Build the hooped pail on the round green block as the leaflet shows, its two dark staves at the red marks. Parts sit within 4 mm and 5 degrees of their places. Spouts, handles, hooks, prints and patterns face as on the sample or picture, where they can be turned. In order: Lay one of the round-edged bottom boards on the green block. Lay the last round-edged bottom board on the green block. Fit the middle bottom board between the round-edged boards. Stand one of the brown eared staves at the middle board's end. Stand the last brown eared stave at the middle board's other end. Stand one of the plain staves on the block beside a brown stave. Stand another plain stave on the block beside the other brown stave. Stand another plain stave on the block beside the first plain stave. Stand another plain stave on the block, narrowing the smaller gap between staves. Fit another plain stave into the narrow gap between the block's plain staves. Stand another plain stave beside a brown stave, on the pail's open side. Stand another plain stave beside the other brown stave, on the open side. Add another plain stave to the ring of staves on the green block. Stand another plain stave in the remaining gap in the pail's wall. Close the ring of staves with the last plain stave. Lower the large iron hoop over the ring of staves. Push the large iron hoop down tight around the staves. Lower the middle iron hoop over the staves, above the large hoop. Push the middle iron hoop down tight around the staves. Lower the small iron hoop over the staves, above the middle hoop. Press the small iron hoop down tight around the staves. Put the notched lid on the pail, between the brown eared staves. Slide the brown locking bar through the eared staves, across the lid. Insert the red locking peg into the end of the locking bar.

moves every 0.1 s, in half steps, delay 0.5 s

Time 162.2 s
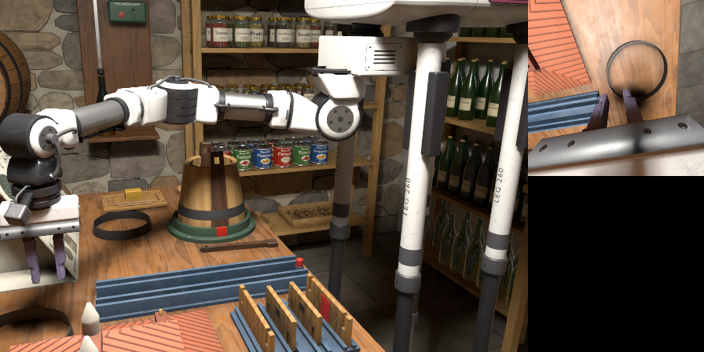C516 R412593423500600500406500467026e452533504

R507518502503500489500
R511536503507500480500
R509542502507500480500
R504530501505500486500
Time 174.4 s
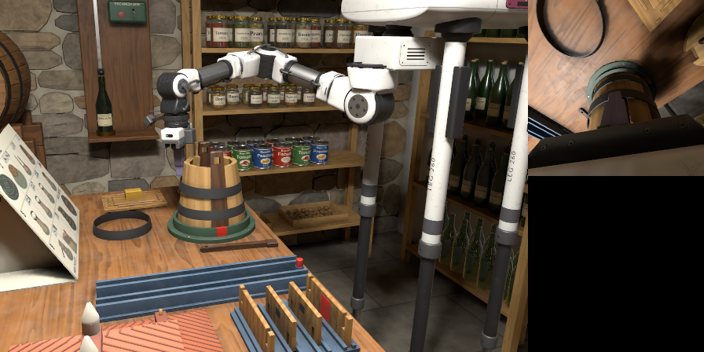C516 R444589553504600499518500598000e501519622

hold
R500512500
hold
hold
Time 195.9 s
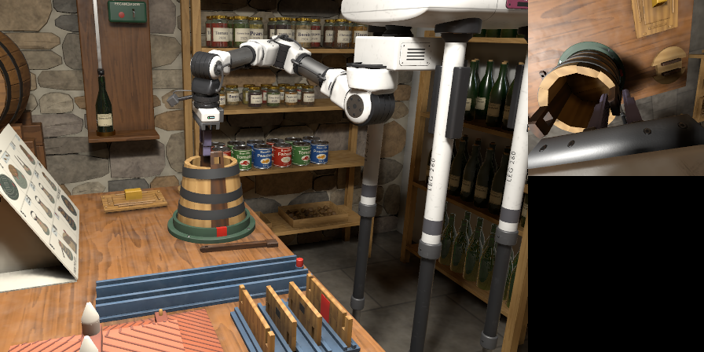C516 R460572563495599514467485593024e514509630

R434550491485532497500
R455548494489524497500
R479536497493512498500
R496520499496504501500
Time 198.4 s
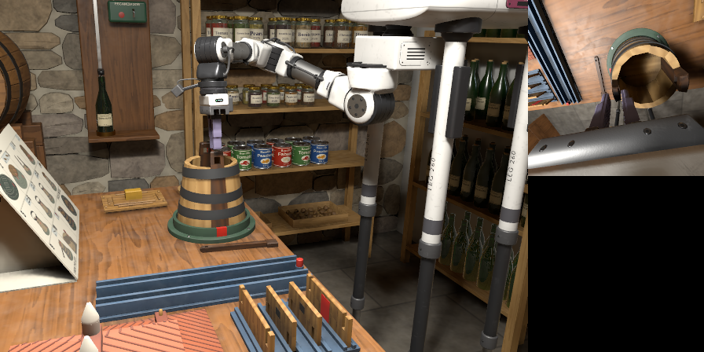C516 R470567536505599488467512593020e505516625

R500514498
R501518498
R501520498
R502520500
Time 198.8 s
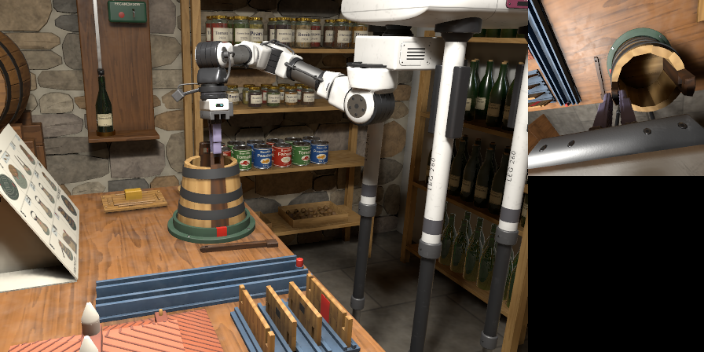C516 R470569536504599488466513593013e505516625

R500520498
R500520498
R501520498
R501520498
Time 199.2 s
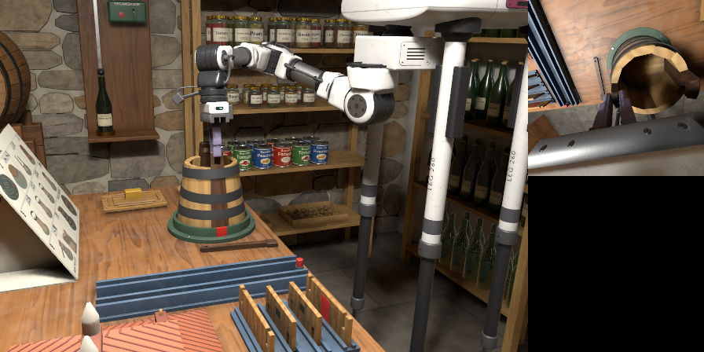C516 R470572536504599488466513593013e505518625

R501526498
R500530498500500498500
R500522500
R500524502
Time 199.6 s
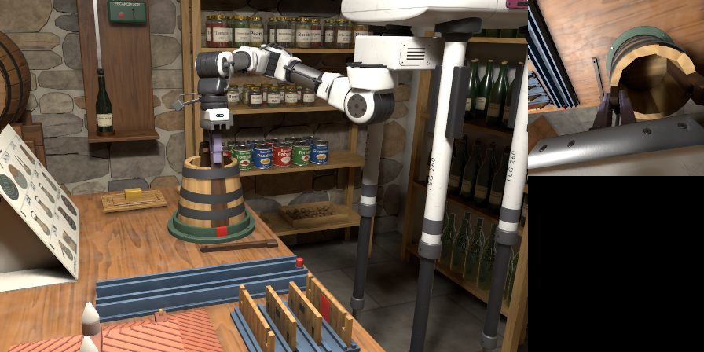C516 R470576535504599488466513593013e504519625

R500530502
hold
R499518502
hold
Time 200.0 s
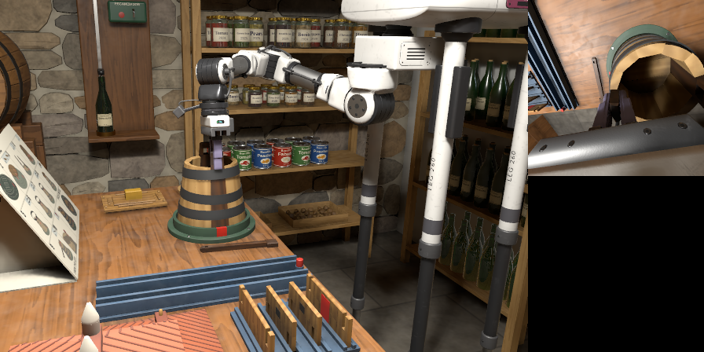C516 R470579535505599487466514593014e503521625

hold
hold
R499516504
hold
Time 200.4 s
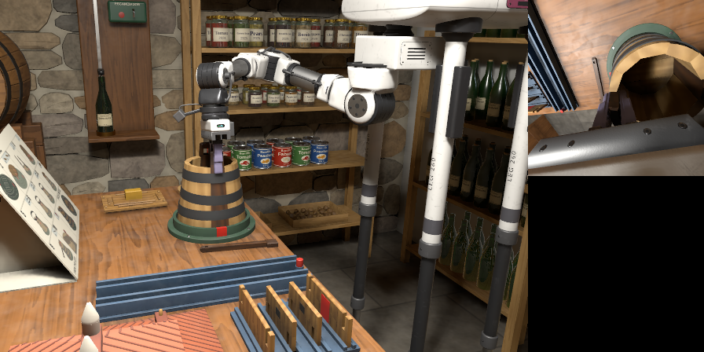C516 R470581534504599487466514593014e503522625

R499516504
hold
R499516504
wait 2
R497510505
R497506505
R498502507
R498498507502502500510
hold
R497500505500500500500
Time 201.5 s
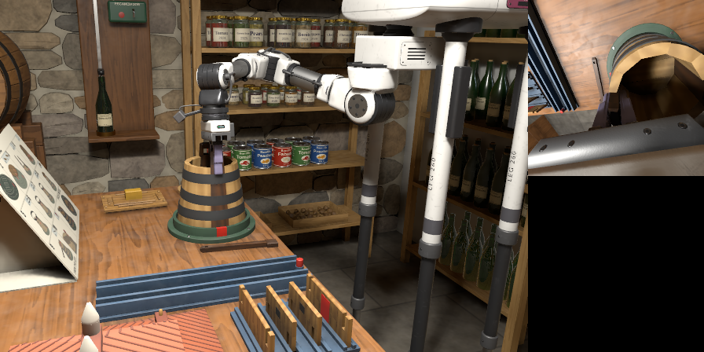C516 R470581534504599486466514593014e503522625

hold
hold
R500500500
R500496500
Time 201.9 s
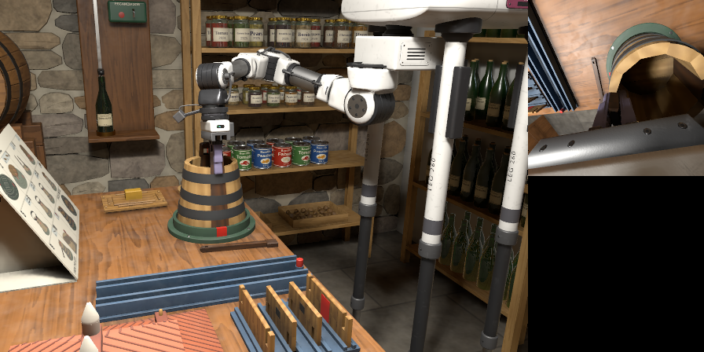C516 R470581535505599487467514593014e503522625

R500478502
R499456504
R498438507
R496430507
R495432503502496501500
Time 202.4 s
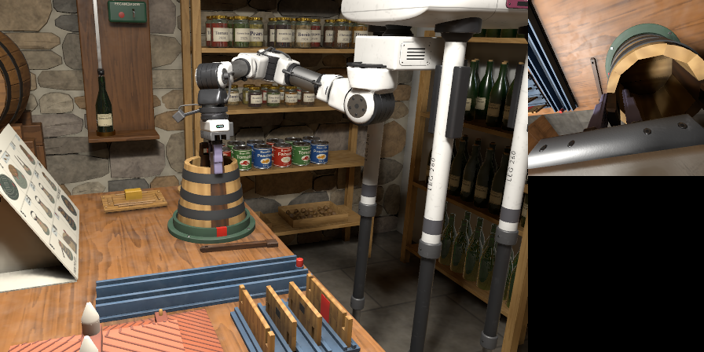C516 R470581535505599487466514593024e504522626

R495440495505492503500
R485468471509482504500
R472502445512474505500
R466538434514468507500
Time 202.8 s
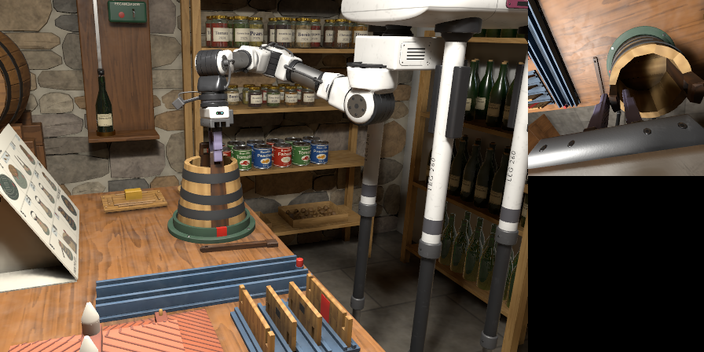C516 R470570536504599487467514593024e505517626

R469556440514468507500
R483554465510478506500
R493540487505490503500
R498520500502496501500
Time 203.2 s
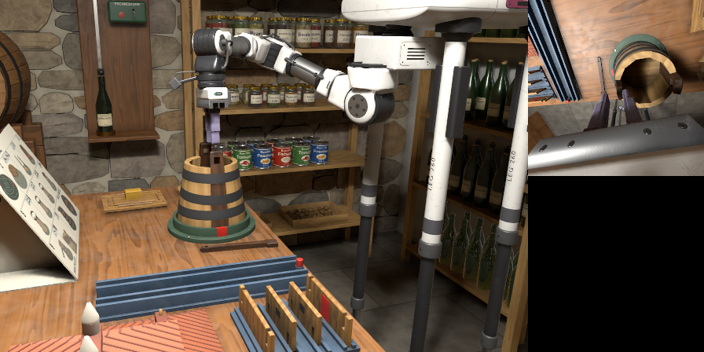C516 R467563531503600493456508589024e501512618

R500506500
hold
hold
hold
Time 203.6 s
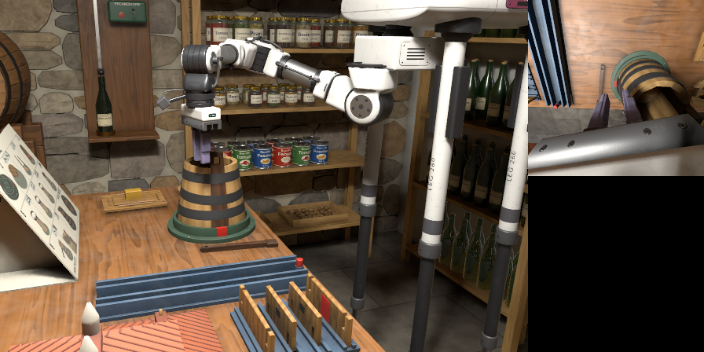C516 R462572523500600500442500582024e493514608

R485496516498516500476
R469490534496534499500
R449482562493558496500
R439478581490576494500
R443474596490590494500
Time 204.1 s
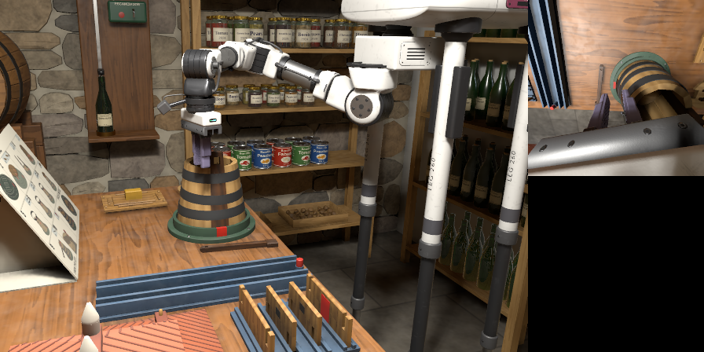C516 R462573523500600501441499581024e493514608

R459472603492594492500
R487470608493594487500
R514474608492594485500e567504574
R535492601494592485500e571524580
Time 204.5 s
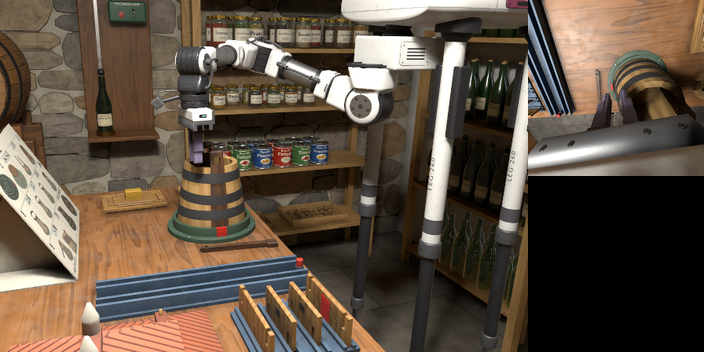C516 R455571531501600497467503594002e498513615

R544516588494588485500
R538542563496576484500
R526560539497562486500
R512570518497548488500
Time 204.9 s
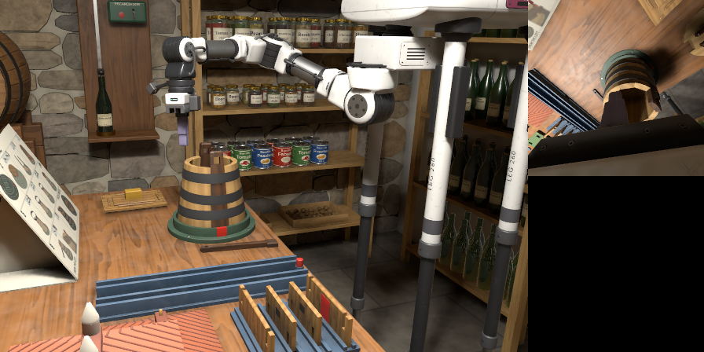C516 R449565552504599489532509594000e510511628

R504574509498538490500
R503570503498532492500
R502566500499524494500
R503554495499514496500
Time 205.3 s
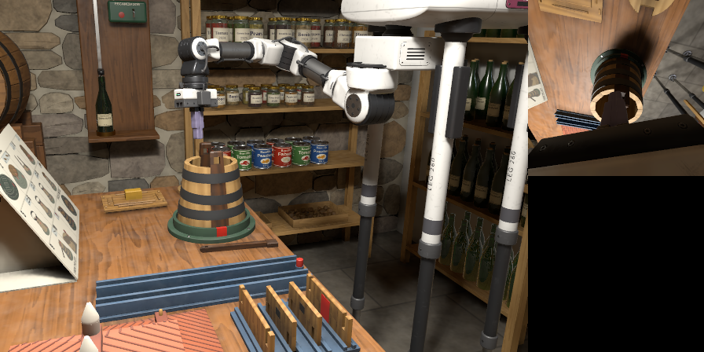C516 R457569568506598482579507561000e522515639

R502544493
R501530496
R500522500
R499518502
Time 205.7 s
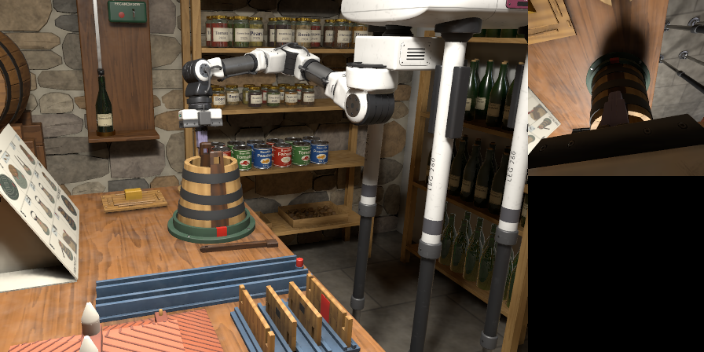C516 R458584570507598479593502537000e522520641

R499520502
hold
hold
R500500502
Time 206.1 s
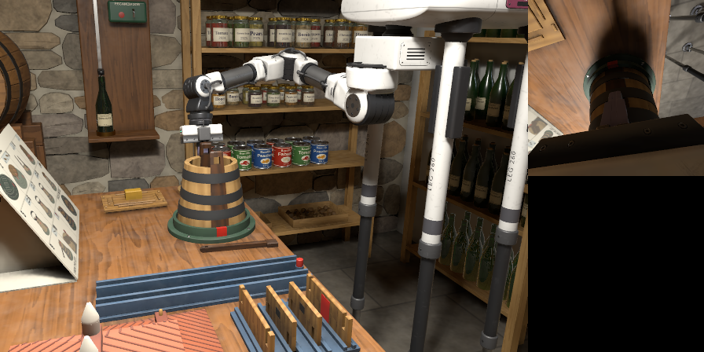C516 R458592569507597478594501534000e521523641

R499486504
R499478504502500500500
R499476502
R500486500
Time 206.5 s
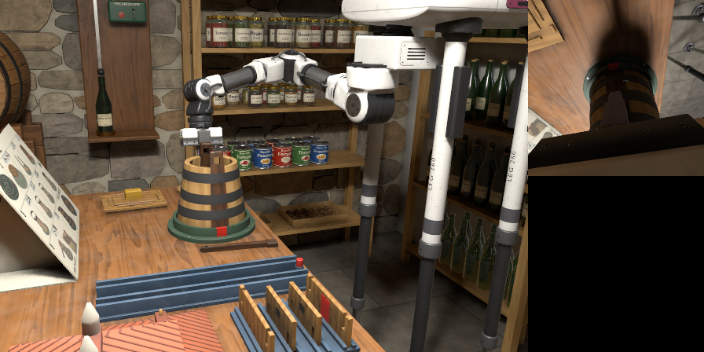C516 R458593570507597478594501534000e521523642

hold
hold
hold
hold
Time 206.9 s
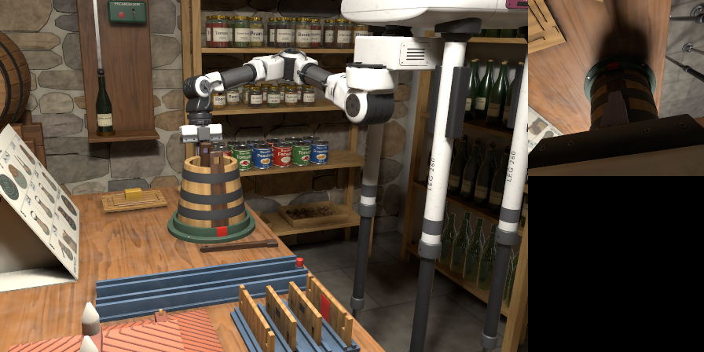C516 R458590570507597478594501534000e522521641

R497490513502500500540
R495484530504500499540e510498506
R489496558507500502540
R484516586509498504540
R477528610514498505540
R476532623515498504540
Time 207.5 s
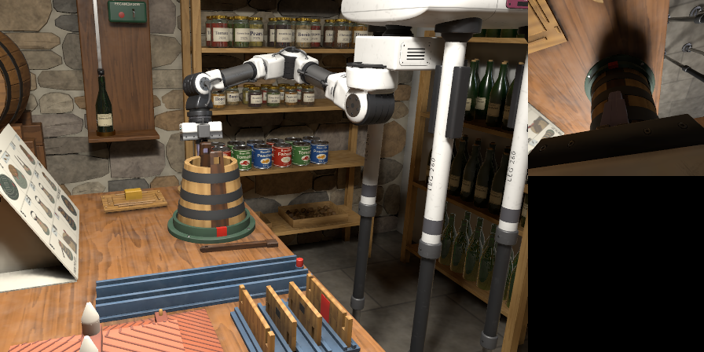C516 R458589571507598479594500534000e522521641

R476532629516498506540
R475532627516498506500
R479530616516500506500
R482528595514500505500
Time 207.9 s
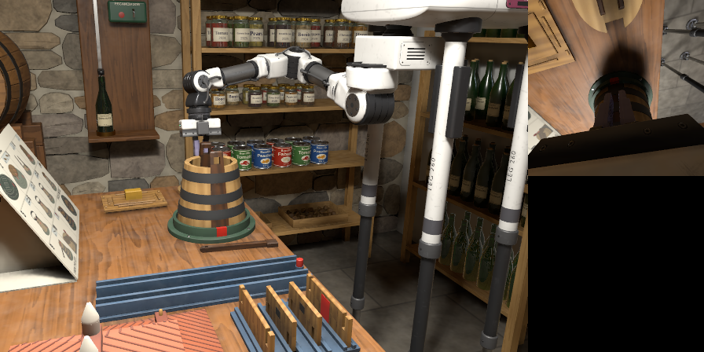C516 R455590587505599485594500535026e527521644

R488528561509500504500
R494526526
R499518504
hold
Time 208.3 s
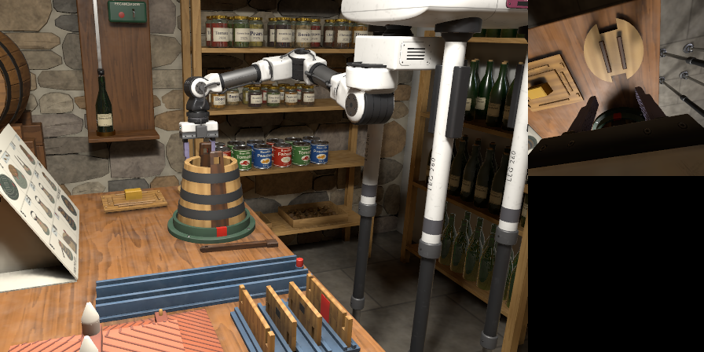C516 R450597612501600496593500535066e532523647

hold
hold
hold
hold
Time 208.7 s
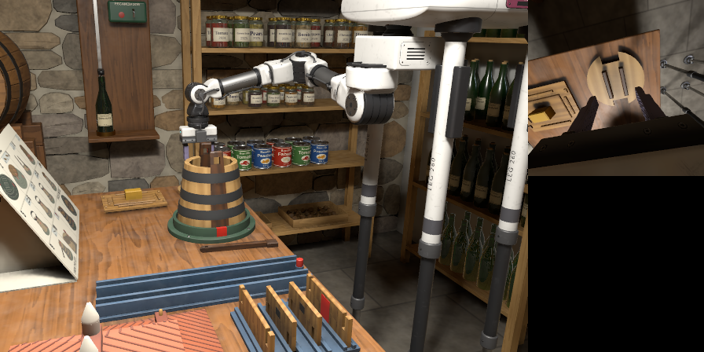C516 R448602620500600500593500535066e532525648

R500522500502500500500
R500544500
R500564500
R499566502
R500558500e492538502
R500538500
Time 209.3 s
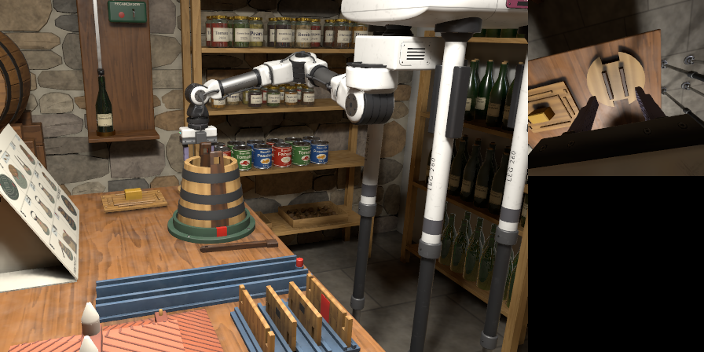C516 R448603620500600500594500535066e532525648

R500520500
R500506500
hold
R500498498500498500460
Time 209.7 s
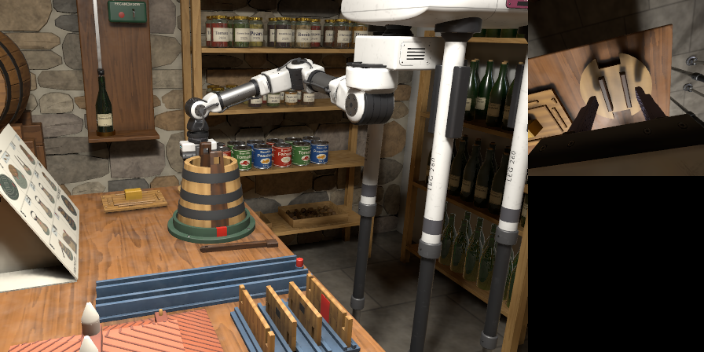C516 R448615620500600500594500535066e530532648

R500498500500500500460
R500500500500500500460
hold
R500500500500500500460
R500500500500500500490
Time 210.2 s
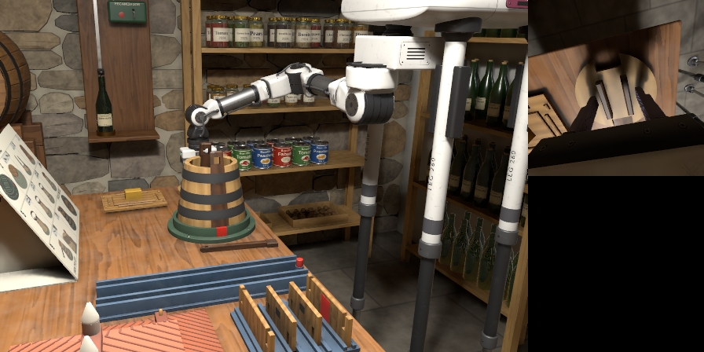C516 R448618620500600501593500536066e530534648

R500500500500500500490
R500500500500500500490
hold
hold
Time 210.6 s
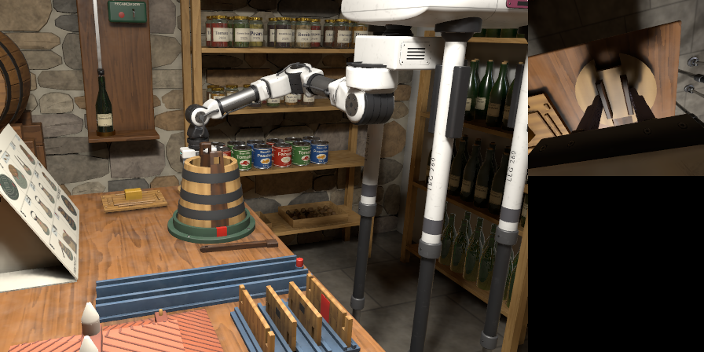C516 R448618620500600501593500536047e530534648

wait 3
R500480500
R500454500
R500420500
R500396500
R500378500
R500372500
R502372491
R505374478e511448487
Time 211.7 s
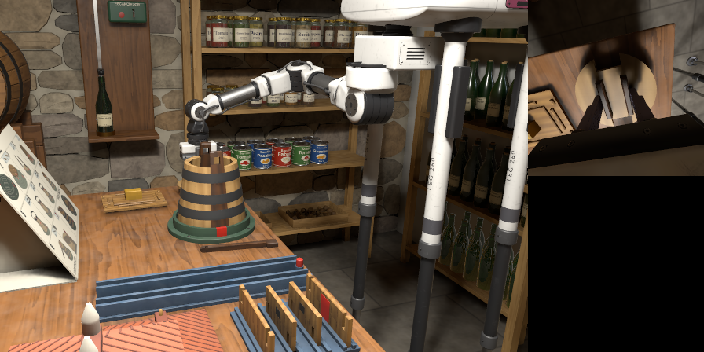C516 R448610620500600501593500536047e531529648

R513388452e502474491
R519404425500502500500e495478489
R523434400e483494490
R526456385e472498486
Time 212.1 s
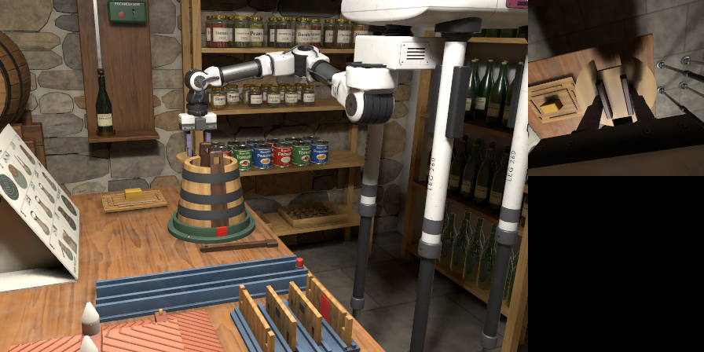C516 R448585619500600501593500536047e534516646

R530474377e467494481
R529480376e464480472
R531484373e452498471
R531486373e443508469
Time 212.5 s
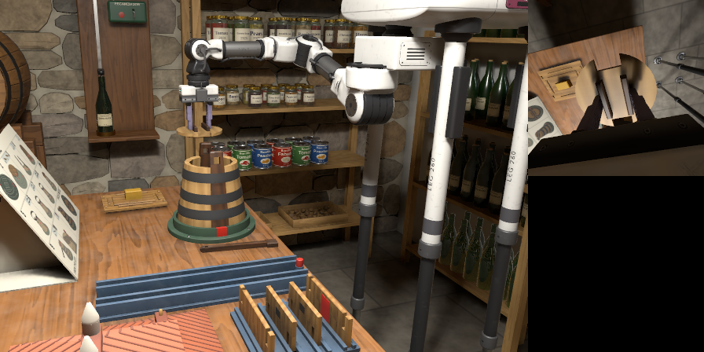C516 R452565606499600501594500535047e534511644

R529486376e441498459
R528486380500502500500e445482450
R525488393e449488453
R520494415e450512463
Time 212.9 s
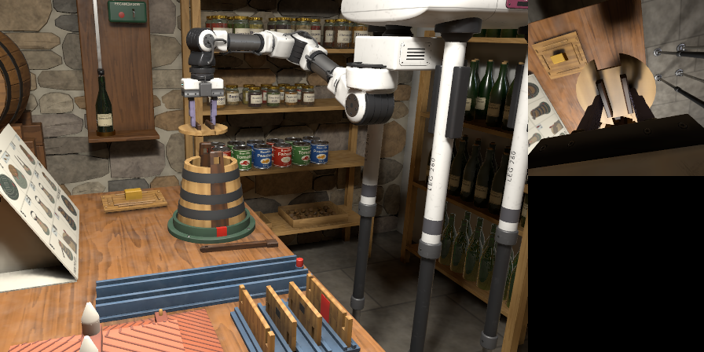C516 R458560580500600501594500535047e526509639

R512506450e464524480
R505516478
R501514496
hold
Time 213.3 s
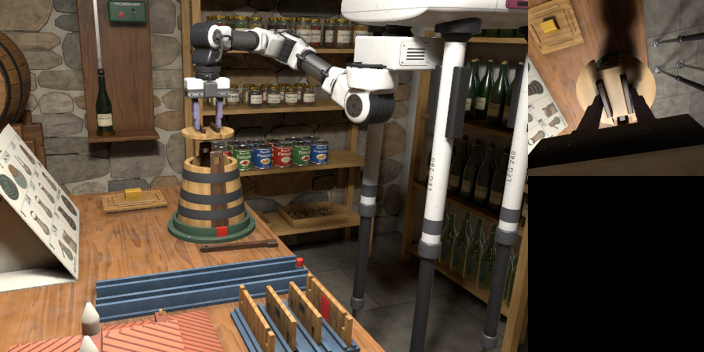C516 R464558556499600502594500534047e514508630

hold
hold
hold
R501508498
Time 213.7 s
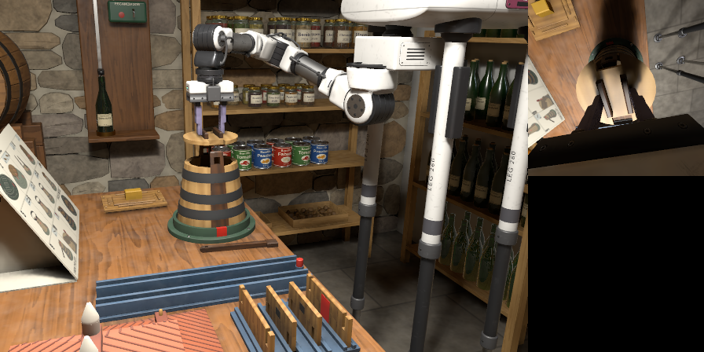C516 R465560550499600501594500534047e510511628

R503518495498500499500
R503524495
R500524500
R499532502
R499542502
R499540502
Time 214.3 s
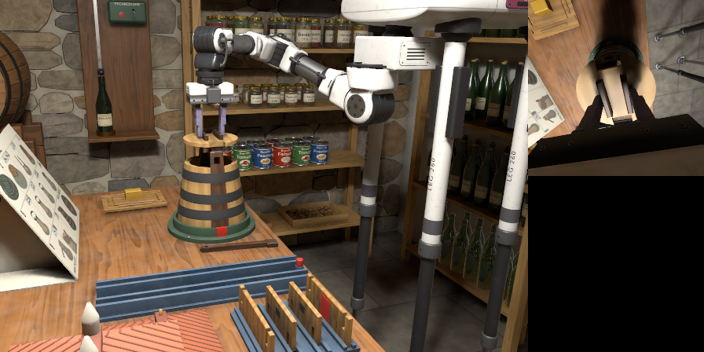C516 R466562549500600501594500534047e509512628

R500530502
R500520502
R500516502
R500510500
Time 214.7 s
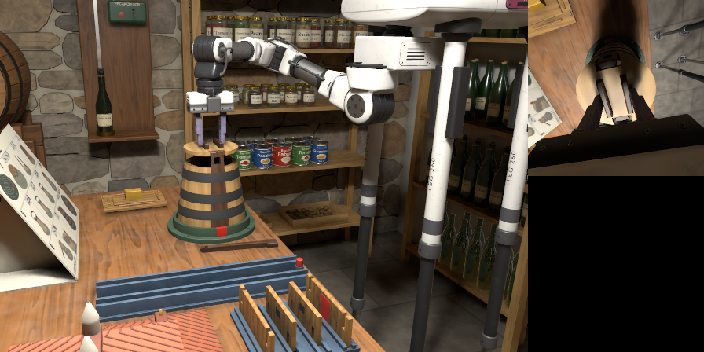C516 R465569549500600500594500534047e509515629

hold
hold
R497504505
R496504509
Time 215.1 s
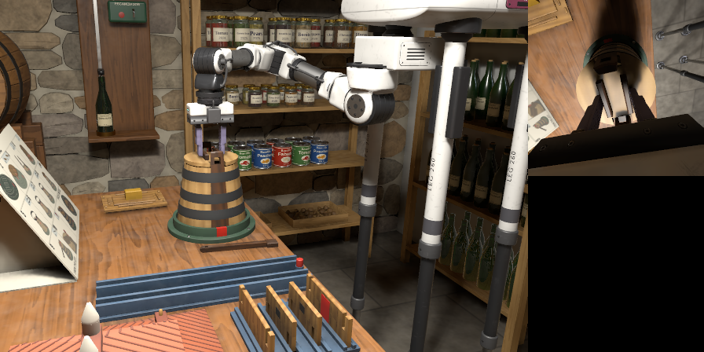C516 R465574550500600500594500534047e508517629

hold
R499504504
hold
hold
R500502498
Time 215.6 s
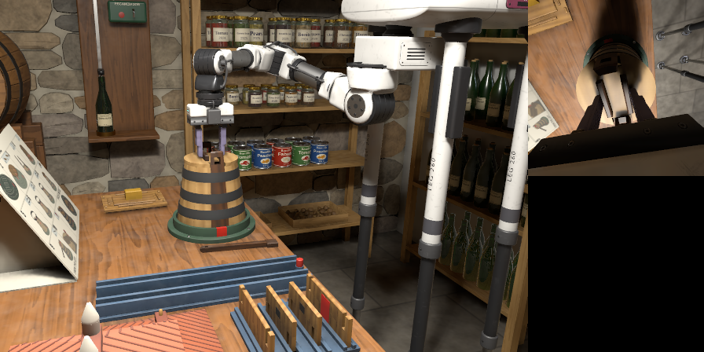C516 R465574550500600500594500534047e509517630

R501500496
R501498496
hold
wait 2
R500500500500500500513
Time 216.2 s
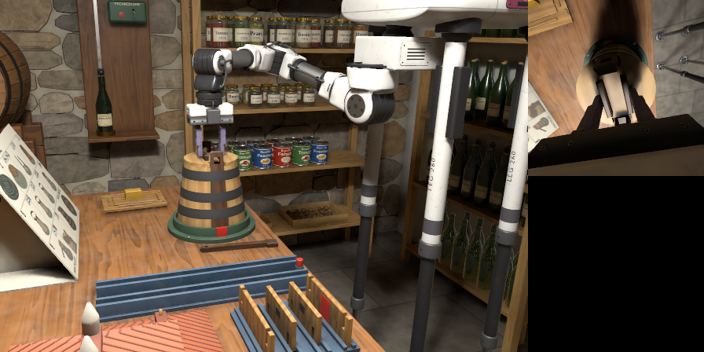C516 R465574550500600500594500534047e509517630

hold
hold
hold
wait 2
R500496500
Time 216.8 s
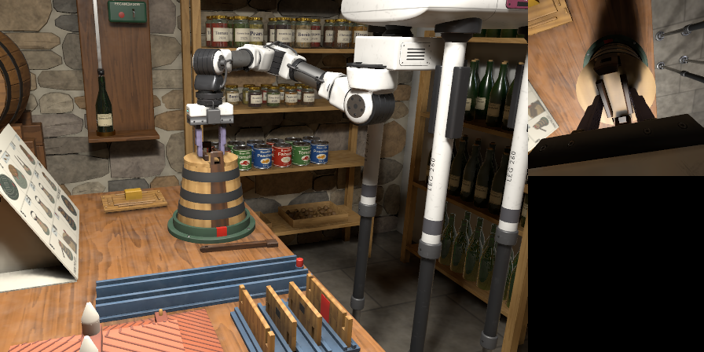C516 R465574550500600500594500534047e509517629

R500478500
R502456500500496500484
R507432494500480500500e502480493
R518422488500462500500e500480490
R540444470500444500500e491492488
